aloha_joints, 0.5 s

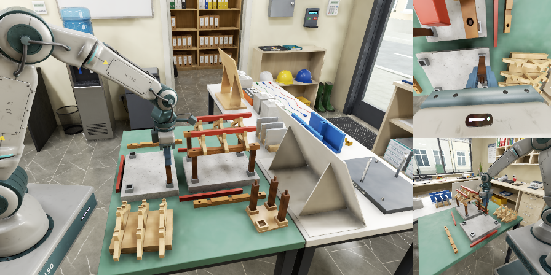R joints -27 19 10 111 -4 50 24, 425 264 144, 0 0 -100, 27 -96 0, 17. Torso joints 524. Base. Camera 606 -452 637, -6 87 -49, 100 7 0
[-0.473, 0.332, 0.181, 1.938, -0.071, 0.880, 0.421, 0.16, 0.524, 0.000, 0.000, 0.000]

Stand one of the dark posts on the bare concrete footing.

[-0.476, 0.357, 0.178, 1.954, -0.079, 0.840, 0.426, 0.00, 0.524, 0.000, 0.000, 0.000]
